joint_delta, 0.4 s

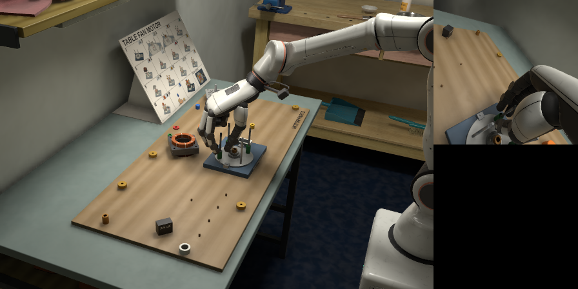R joints 13 7 109 31 49 -86, 628 -10 73, 5 3 -100, 84 53 6, 14, tips 21 49 177, 34 84 178, 9 84 178, -14 58 90, -32 56 79. Torso joints 335. Base. Camera 213 1103 766, 31 -81 -50, -92 -38 4

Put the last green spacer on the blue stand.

R500476447428569551503t501498499i500501500m500501500r499500503l502500503 B500500500
